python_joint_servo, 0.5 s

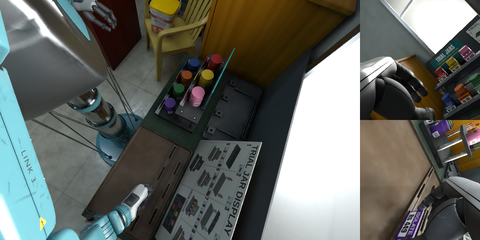R joints -42 56 -50 69 -107 -47 141, -9 -482 893, 14 -31 -94, 90 43 0, 34, tips 15 13 125, 15 81 126, 6 44 74. L joints -26 50 -33 111 2 19 18, 246 141 1080, 42 -52 -75, -48 57 -67, 22, tips 15 -28 125, 21 -65 125, 4 -65 126. Torso joints 608. Base. Camera 85 -481 1578, 27 24 -93, 79 -61 7
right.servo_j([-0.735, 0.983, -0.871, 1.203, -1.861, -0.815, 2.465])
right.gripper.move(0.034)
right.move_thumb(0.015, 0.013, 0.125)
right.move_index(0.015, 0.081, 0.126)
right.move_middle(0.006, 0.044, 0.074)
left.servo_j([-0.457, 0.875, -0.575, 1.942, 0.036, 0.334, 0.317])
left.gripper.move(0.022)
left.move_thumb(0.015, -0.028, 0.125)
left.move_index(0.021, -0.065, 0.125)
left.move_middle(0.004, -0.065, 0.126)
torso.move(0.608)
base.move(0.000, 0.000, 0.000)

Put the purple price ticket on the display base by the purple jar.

right.gripper.move(0.017)
right.move_thumb(0.016, 0.019, 0.124)
right.move_index(0.016, 0.074, 0.125)
right.move_middle(0.006, 0.044, 0.068)
left.move_thumb(0.015, -0.029, 0.125)
left.move_index(0.021, -0.064, 0.125)
